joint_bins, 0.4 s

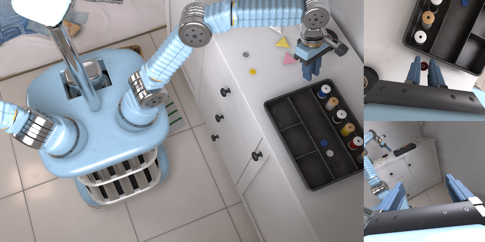R joints -34 -15 -58 97 46 91 90, 384 -313 127, 34 91 -23, 92 -37 -12, 94. L joints 92 4 34 60 3 86 131, 290 664 72, 35 8 -93, 23 -97 0, 20. Torso joints 252. Camera 690 81 1084, -36 14 -92, 37 93 0

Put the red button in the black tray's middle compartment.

128 128 128 128 128 128 128 255 77 153 150 104 79 131 177 0 128
